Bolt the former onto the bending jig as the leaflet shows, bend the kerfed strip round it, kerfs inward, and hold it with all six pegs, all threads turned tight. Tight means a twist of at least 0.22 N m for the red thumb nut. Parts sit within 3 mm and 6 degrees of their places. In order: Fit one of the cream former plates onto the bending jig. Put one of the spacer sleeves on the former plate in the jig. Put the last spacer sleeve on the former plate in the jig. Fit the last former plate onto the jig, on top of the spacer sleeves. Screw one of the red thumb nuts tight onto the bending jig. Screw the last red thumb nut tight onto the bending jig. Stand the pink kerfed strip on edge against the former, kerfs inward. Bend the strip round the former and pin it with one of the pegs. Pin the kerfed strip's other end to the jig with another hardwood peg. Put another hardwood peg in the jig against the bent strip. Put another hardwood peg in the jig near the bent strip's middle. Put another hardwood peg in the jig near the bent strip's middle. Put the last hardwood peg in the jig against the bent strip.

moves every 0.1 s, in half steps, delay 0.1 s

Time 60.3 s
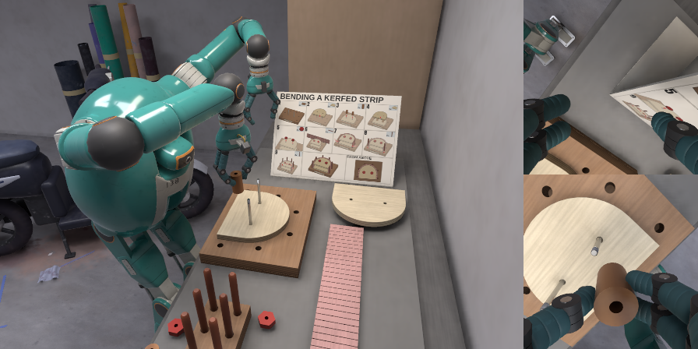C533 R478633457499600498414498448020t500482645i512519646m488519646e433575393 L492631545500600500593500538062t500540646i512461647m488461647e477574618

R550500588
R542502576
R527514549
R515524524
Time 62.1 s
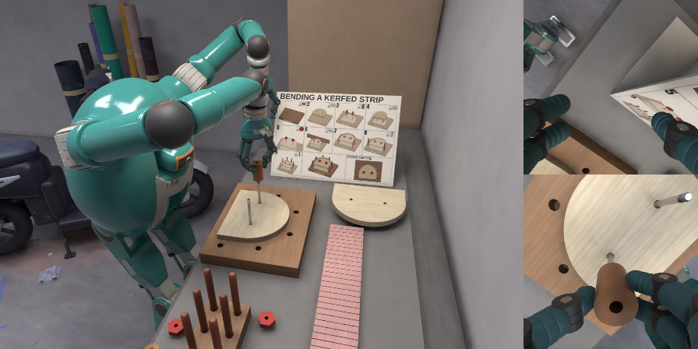C533 R489639477497600495415495448020t500482645i512519646m488519646e451577415 L492631545500600500593500538062t500540646i512461647m488461647e477575618

R500508500
hold
Rt500518493i500483494
hold
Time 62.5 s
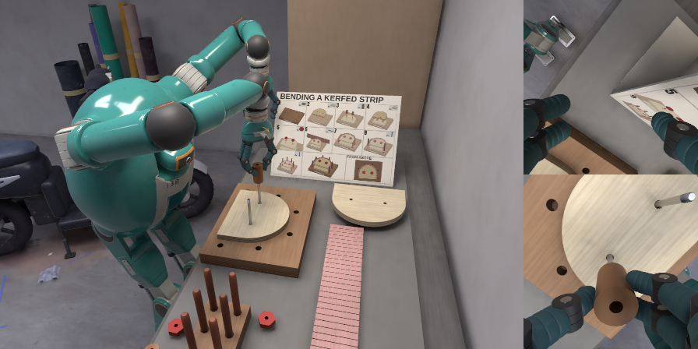C533 R489641477497600495415495448020t500482645i512519646m488519646e452577415 L492631545500600500593500538062t500540646i512461647m488461647e477575618

hold
R500516500
R500534500
R500552500
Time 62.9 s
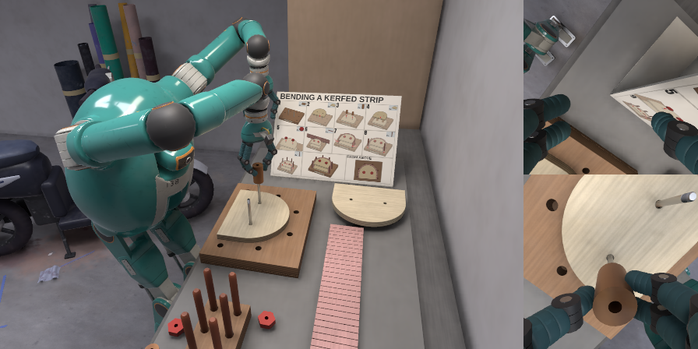C533 R489642477497600495415495448020t500482645i512519646m488519646e452578415 L492631545500600500593500538062t500540646i512461647m488461647e477575618

R500560500
R500562500t500518493i500485494m500486495
R500554500
R500542500
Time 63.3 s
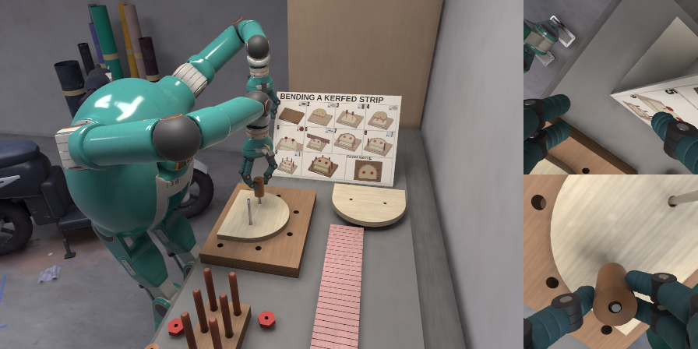C533 R489655477497600495415495448020t500482645i512519646m488519646e454585415 L492631545500600500593500538062t500540646i512461647m488461647e477575618

R500528500
R500514500e501500504
hold
hold
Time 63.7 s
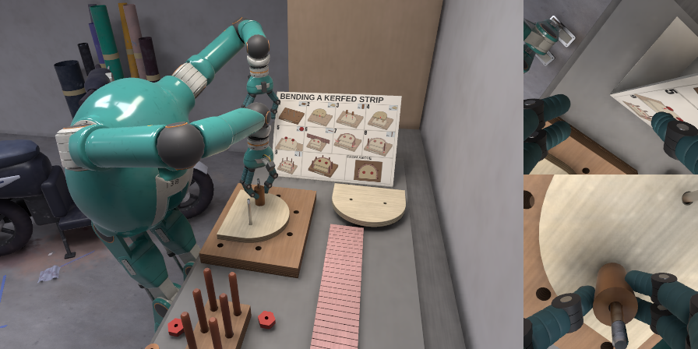C533 R489661477497600495415495448020t500482645i512519646m488519646e455588415 L492631545500600500593500538062t500540646i512461647m488461647e477575618

hold
R500500500
hold
hold
hold
R500500500
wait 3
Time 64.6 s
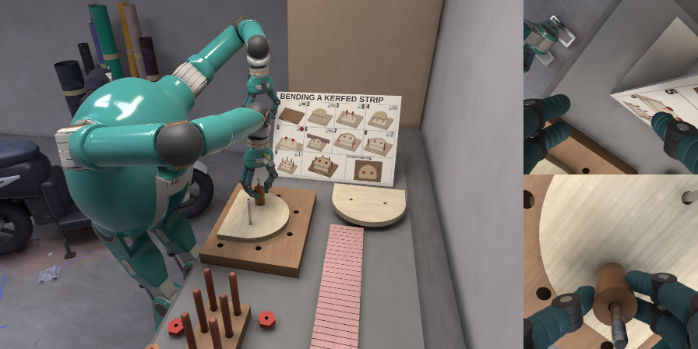C533 R489661477497600495415495448020t500482645i512519646m488519646e455587415 L492631545500600500593500538062t500540646i512461647m488461647e477574618

Rt500516493m500487496
R500502500t500508497i500493497m500494498
R501502499t500499500i500501500m500501500
Rt500498500i500502500m500502500
Rt500497500i500502500m500502500
R500502500t500497500i500503500m500503500
Rt500491500i500508500m500509500
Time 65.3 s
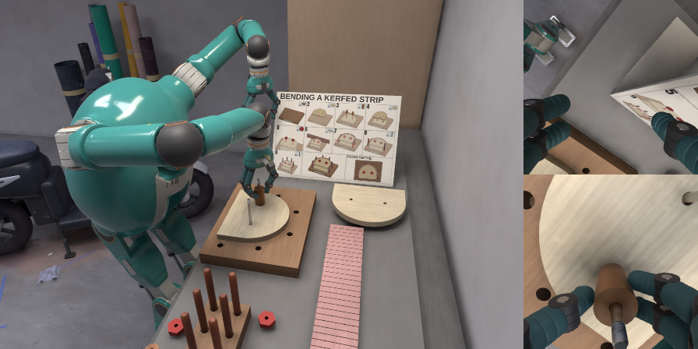C533 R489661477497600495415495448025t500479645i512521646m488521646e454587415 L492631545500600500593500538062t500540646i512461647m488461647e477574618

Rt500490500i500509500m500509500
hold
hold
R500478500
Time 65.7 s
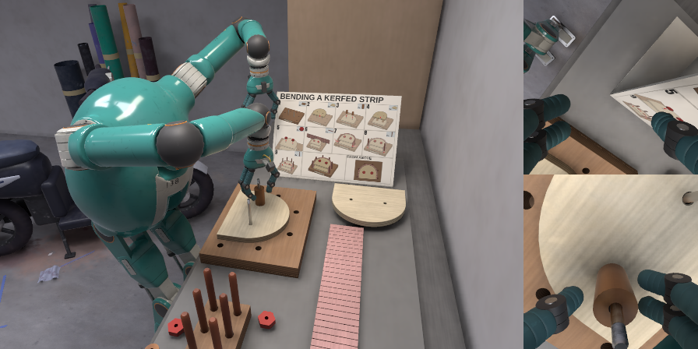C533 R489661477497600495415495448043t500469645i512529646m488530646e455587415 L492631545500600500593500538062t500540646i512461647m488461647e477574618

R500452500
R500432500
R497424500
R495432491
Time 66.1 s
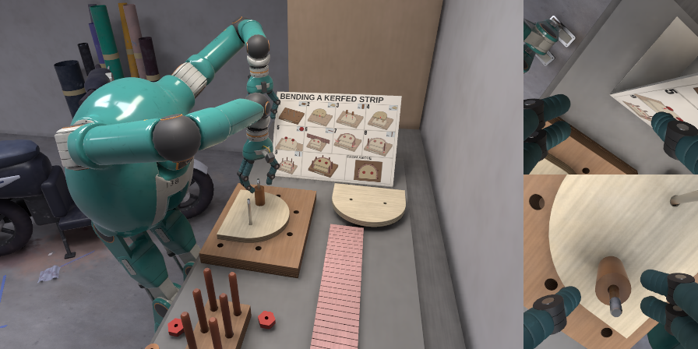C533 R489652477498600495415495448045t500468645i512531646m488531646e453583415 L492631545500600500593500538062t500540646i512461647m488461647e477574618

R489452477
R479476451
R469492427
R460500411
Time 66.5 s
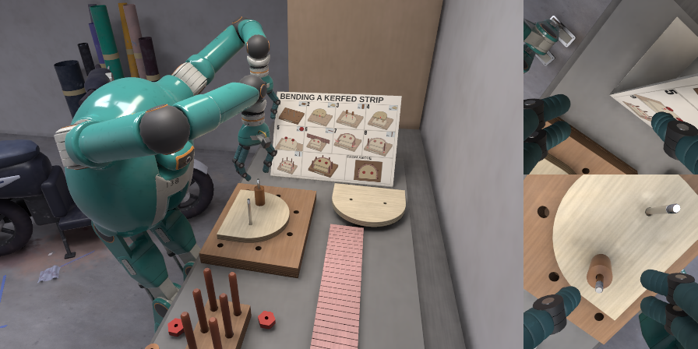C533 R486641471498600495415495448045t500468645i512531646m488531646e448577410 L492631545500600500593500538062t500540646i512461647m488461647e477574618

R456500404e430496423
R456500404500500500500
R456500404
R457500403501500501500
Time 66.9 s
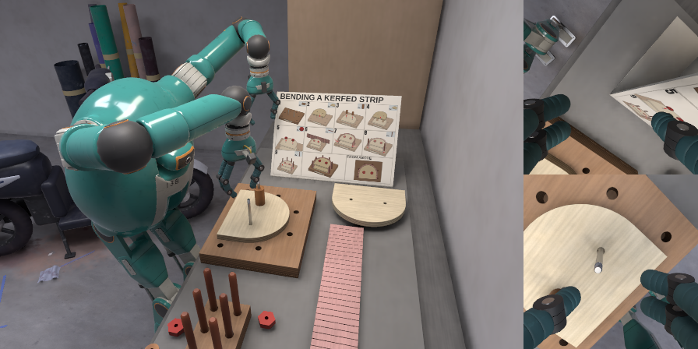C533 R477641451498600495415496448045t500468645i512531646m488531646e434577393 L492631545500600500593500538062t500540646i512461647m488461647e477575618

R457500403
R456500401500500500500
R457500403e402502458
R456500404500500500500e405502469
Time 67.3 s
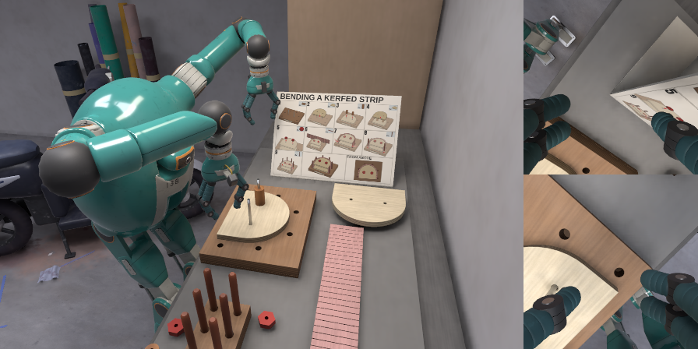C533 R468641429498600496415496448045t500468645i512531646m488531646e414580380 L492631545500600500593500538062t500540646i512461647m488461647e477575618

R456500404e405504475
R457500403501500501500
R457498403
R456502404500500500500
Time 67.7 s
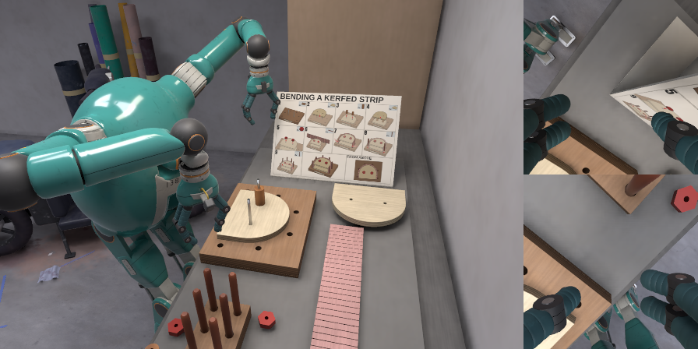C533 R459641407498600497415497448045t500468645i512531646m488531646e393580374 L492631545500600500593500538062t500540646i512461647m488461647e477574618

R457500403
R457498403
R457500403500500500500
R457506403
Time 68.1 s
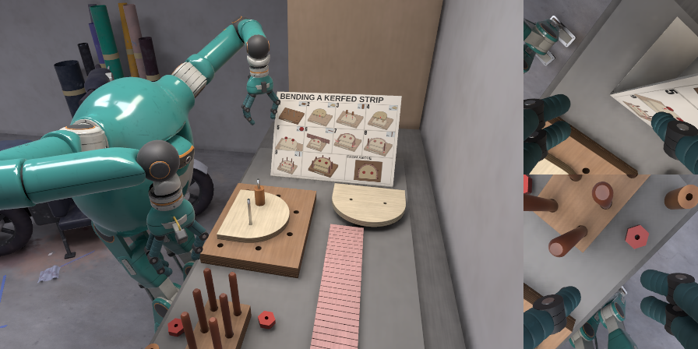C533 R449641386498600498415497448045t500468645i512531646m488531646e376582374 L492631545500600500593500538062t500540646i512461647m488461647e477574618

R457512405
R463532417500500497500
R469554430
R479568451500500500500
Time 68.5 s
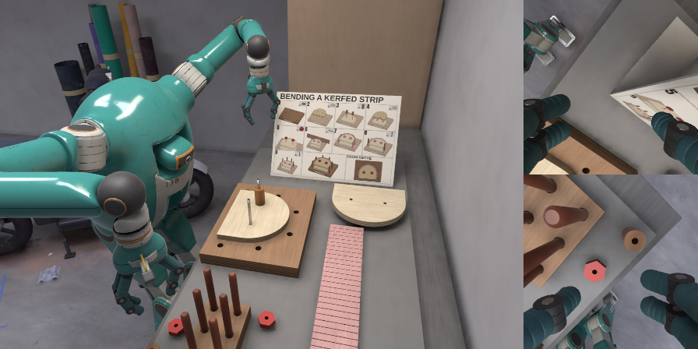C533 R440644366498600499415498448045t500468645i512531646m488531646e366583375 L492631545500600500593500538062t500540646i512461647m488461647e477574618

R488572473
R496562490
R500544497
R500522500
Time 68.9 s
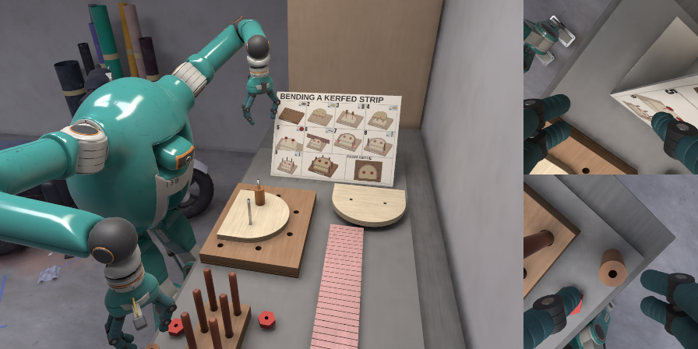C533 R437659359498600500415498448045t500468645i512531646m488531646e366585375 L492631545500600500593500538062t500540646i512461647m488461647e477574618

hold
R500500500
hold
R500502500
R500516503
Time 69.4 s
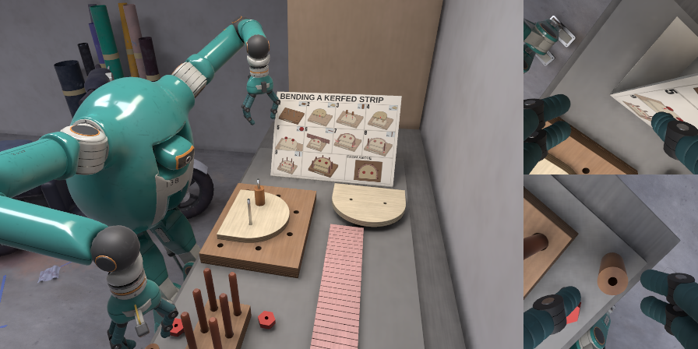C533 R437662359498600500415498448045t500468645i512531646m488531646e366585374 L492631545500600500593500538062t500540646i512461647m488461647e477574618

R498532504
R500542503
R499544501
R499538501
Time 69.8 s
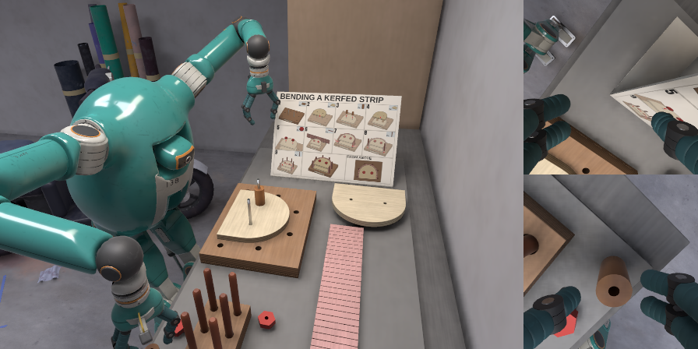C533 R437669359498600500415498448045t500468645i512531646m488531646e367586374 L492631545500600500593500538062t500540646i512461647m488461647e477574618

R500526500
R500514500
hold
hold
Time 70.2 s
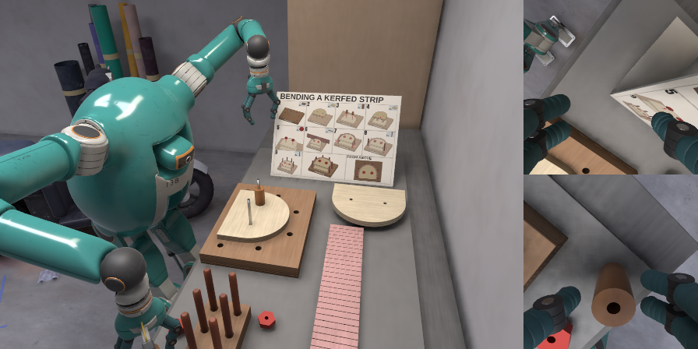C533 R437675359498600500415499448045t500468645i512531646m488531646e369588373 L492631545500600500593500538062t500540646i512461647m488461647e477574618

hold
hold
hold
R503498500
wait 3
Rt500508500i500492500m500492500
Rt500511500i500489500m500488500
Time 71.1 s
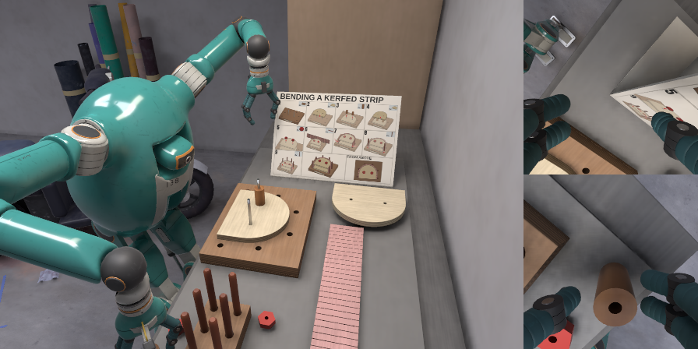C533 R437674359498600500415499448045t500468645i512531646m488531646e369588373 L492631545500600500593500538062t500540646i512461647m488461647e477574618

Rt500511500i500489500m500488500
Rt500505500i500496500m500496500
Rt500506498i500496499m500496499
Rt500513495i500491497m500490497
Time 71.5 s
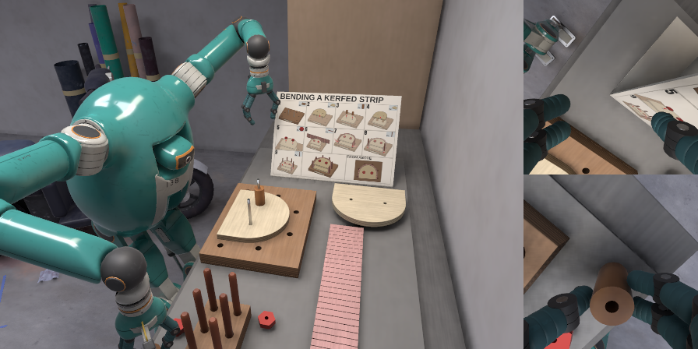C533 R437674359498600500415499448024t500479645i512520646m488520647e369588373 L492631545500600500593500538062t500540646i512461647m488461647e477574618

Rt500520491i500484494m500484494
Rt500519492m500484494
Rt500519492i500484495m500484494
hold
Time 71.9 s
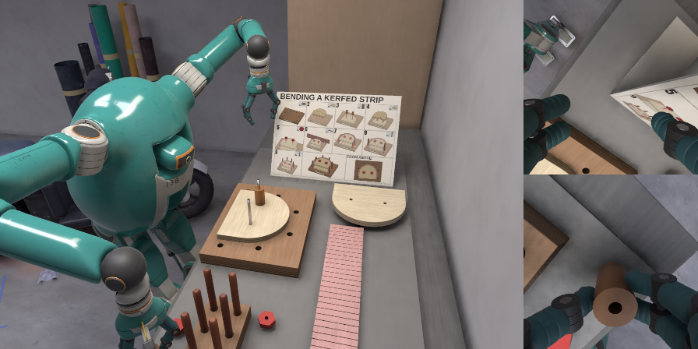C533 R437674359498600500415499448018t500483644i512518645m488518646e369588373 L492631545500600500593500538062t500540646i512461647m488461647e477574618

hold
R500480500
R500456500
R500430500
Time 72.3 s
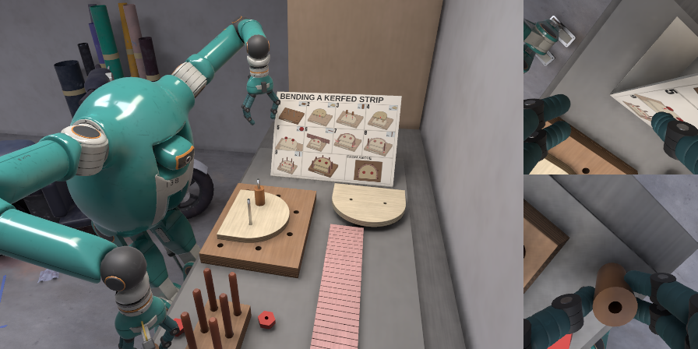C533 R437673359498600500415499448018t500483644i512518646m488518646e368587373 L492631545500600500593500538062t500540646i512461647m488461647e477574618

R499412501
R499398501
R503394506t500518493
R512400522
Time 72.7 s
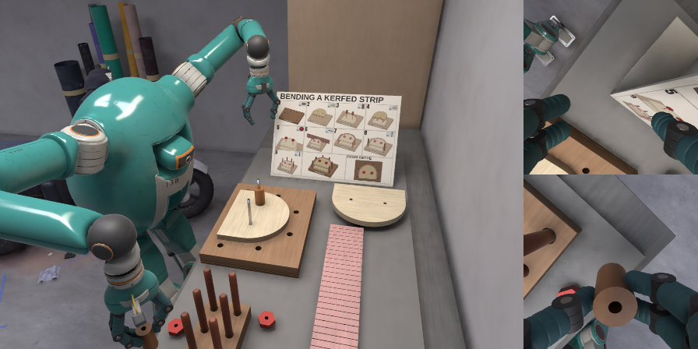C533 R437654359499600500415498448018t500483644i512518646m488518646e365584375 L492631545500600500593500538062t500540646i512461647m488461647e477574618

R522414540
R535440566
R544466585
R548486595t500517493i500486495m500486495
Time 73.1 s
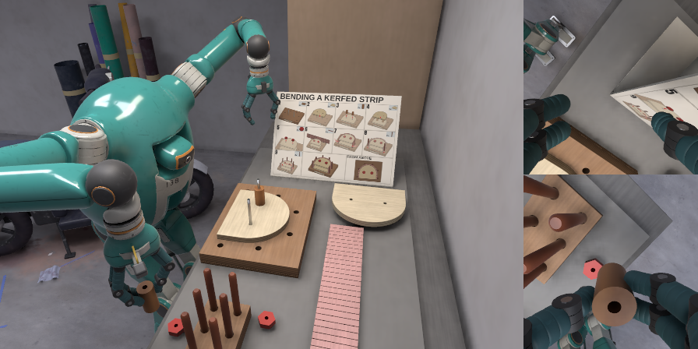C533 R442635368499600499415498448018t500482644i512518646m488518646e367582375 L492631545500600500593500538062t500540646i512461647m488461647e477574618

R550496599e554496493
R550500602t500516493e565492496
R552498602
R551500600
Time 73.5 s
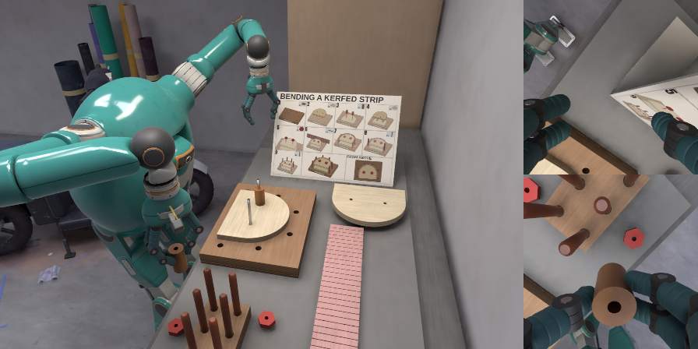C533 R452633389499600498415498448018t500482644i512518646m488518646e379581374 L492631545500600500593500538062t500540646i512461647m488461647e477574618

R550500599
R551500600
R551500600
R551500600e591490527
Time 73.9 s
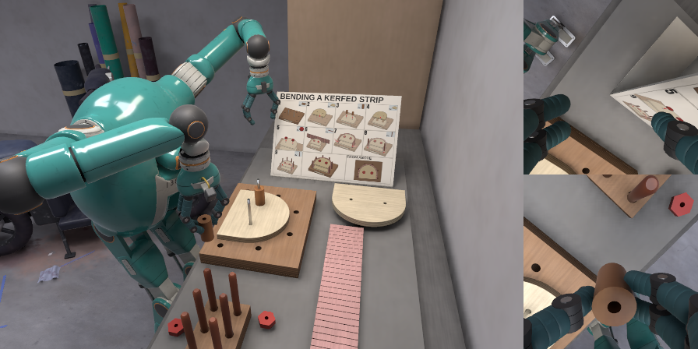C533 R463633412499600498414498448018t500482644i512518646m488518646e399582375 L492631545500600500593500538062t500540646i512461647m488461647e477574618

R550498599
R550498599
R550500599
R546500592
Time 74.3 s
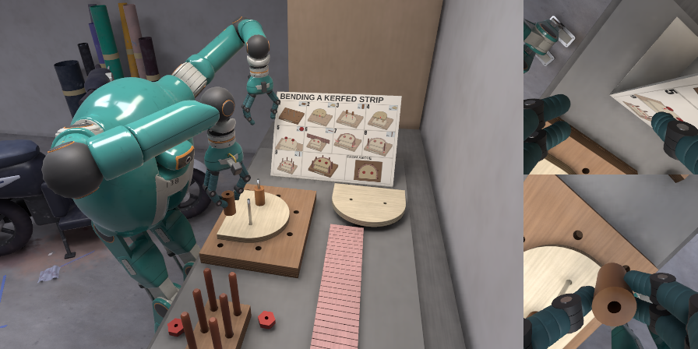C533 R474633434499600498415498448018t500482644i512518646m488518646e420580383 L492631545500600500593500538062t500540646i512461647m488461647e477574618

R539502579
R527514552
R513526526
R504520510
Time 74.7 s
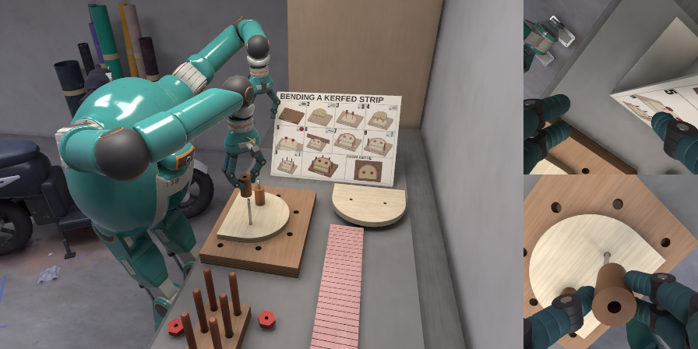C533 R482634451499600498414498448018t500482644i512518646m488518646e435580393 L492631545500600500593500538062t500540646i512461647m488461647e477574618

hold
hold
hold
R500502500
R500504500
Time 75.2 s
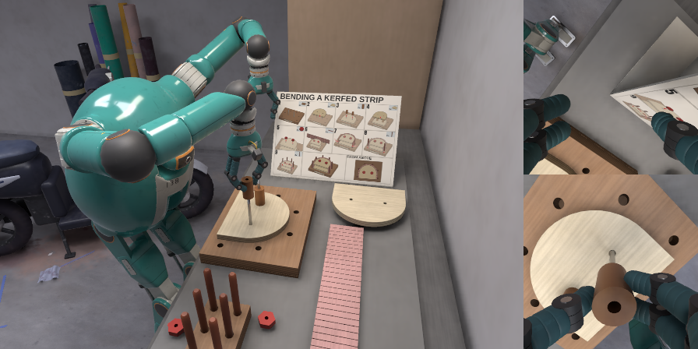C533 R483637452499600498415499448018t500482644i512518646m488518646e436581394 L492631545500600500593500538062t500540646i512461647m488461647e477574618

R500506500497500500500
R499508501
R500508503497500500500
R500510500497500500500e504494507
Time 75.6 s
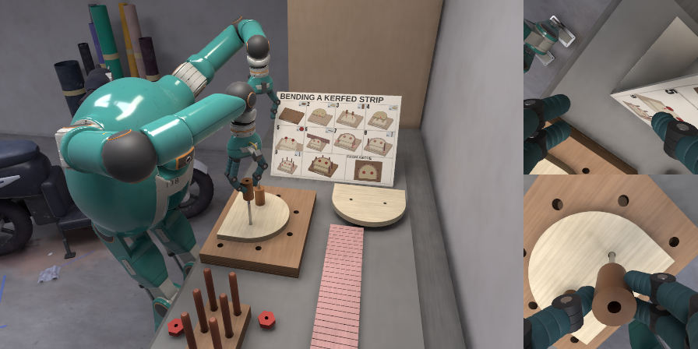C533 R483638452500600497415498448018t500482644i512518646m488518646e437582394 L492631545500600500593500538062t500540646i512461647m488461647e477574618

R500510500
R500508500
R500508500
hold
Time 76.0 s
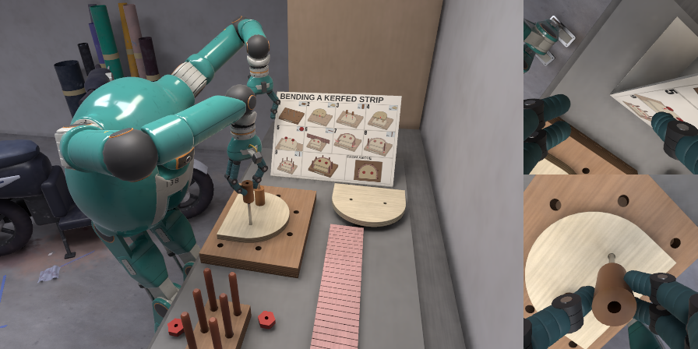C533 R483640453500600496415498448018t500482644i512518646m488518646e437581394 L492631545500600500593500538062t500540646i512461647m488461647e477574618

hold
hold
R500516500
R500534500
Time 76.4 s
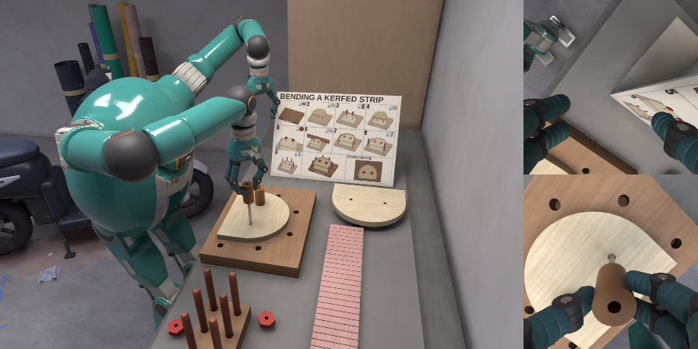C533 R483641453500600496415498448018t500482644i512518646m488518646e437582394 L492631545500600500593500538062t500540646i512461647m488461647e477574618

R500552500
R500560500
R500560500
R500554500
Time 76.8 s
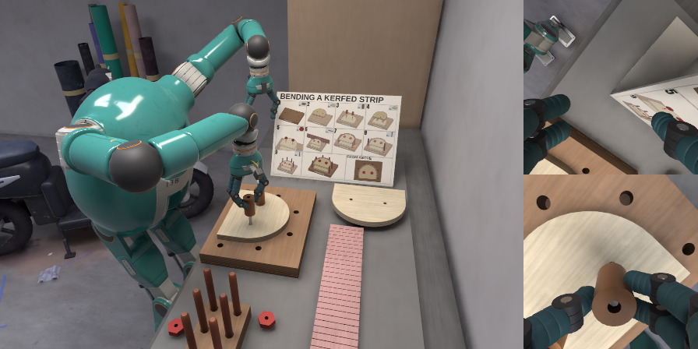C533 R483653453499600496415498448018t500482644i512518646m488518646e439587394 L492631545500600500593500538062t500540646i512461647m488461647e477574618

R500542500
R500528500
R499514501
hold
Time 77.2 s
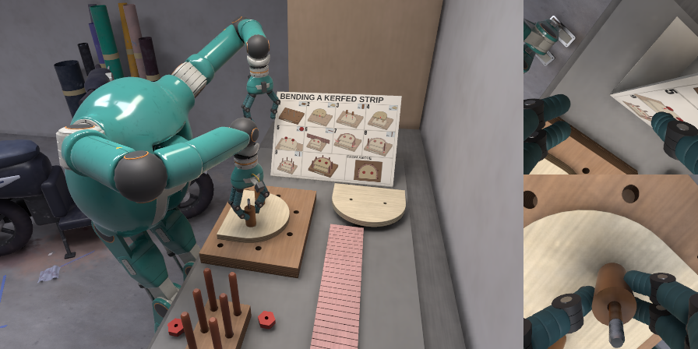C533 R483661453500600496415498448018t500482644i512518646m488518646e440592393 L492631545500600500593500538062t500540646i512461647m488461647e477574618

R500502500
hold
Rt500512496i500489496m500490497
Rt500504499i500496499m500496499
Rt500499500i500501500m500501500
Rt500498500i500502500m500502500
Rt500497500i500503500m500503500
Rt500496500i500504500m500504500
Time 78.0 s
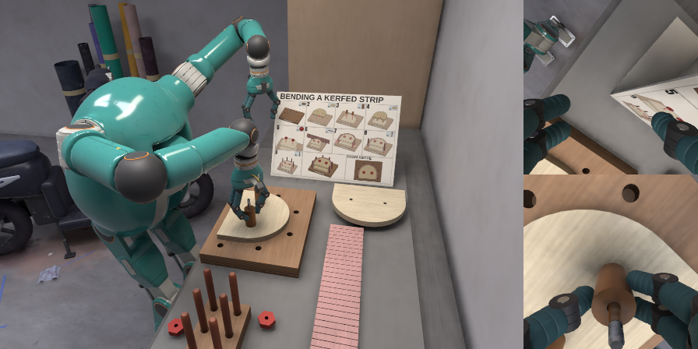C533 R483661453500600496415498448023t500480645i512520646m488520646e440593393 L492631545500600500593500538062t500540646i512461647m488461647e477574618

Rt500490500i500511500m500511500
Rt500491500i500509500
Rt500493500m500507500
hold
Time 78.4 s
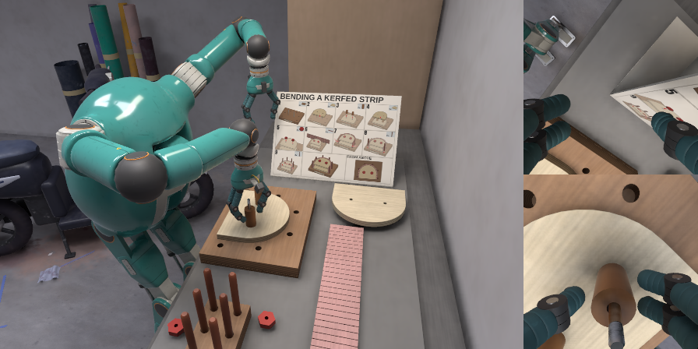C533 R483661453500600496415498448042t500470645i512529646m488530646e440593393 L492631545500600500593500538062t500540646i512461647m488461647e477574618

R500496500t500495500i500504500m500504500 L501498499500502500500t500496500i500504500m500504500
R500476500t500488500i500512500m500512500 L511492497500514500500t500495499i500503500
R500452500500502500500t500482500i500518500m500517500 L523484495500528500500t500497500i500503500
R499428496500508500500m500514500 L536476491500544500500t500495499i500504499m500504499
